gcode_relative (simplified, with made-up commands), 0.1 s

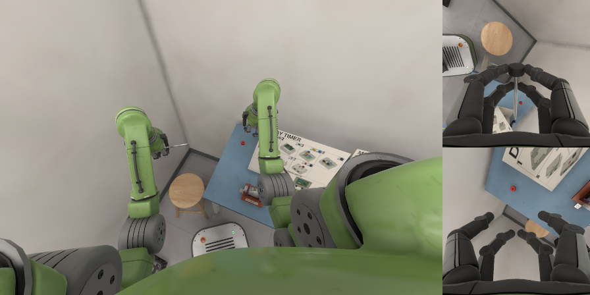R 534 -247 320, 29 -1 -96, -95 8 -29, 74, tips 19 -45 146, 18 45 147, -18 9 147, -18 -10 147. L 493 161 321, 30 0 -96, 96 -1 30, 22, tips 18 19 146, 18 -19 146, -18 -9 147, -18 9 146. Base. Head -13 57. Camera 101 -13 865, 53 -12 -84, -22 -98 0

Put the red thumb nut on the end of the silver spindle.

T1 G91 G1 X0.0 Y-0.5 Z-0.1 A0.0 B0.0 C0.0 S73.9
T2 G91 G1 X0.0 Y-0.5 Z0.1 A0.0 B0.0 C0.0 S6.9
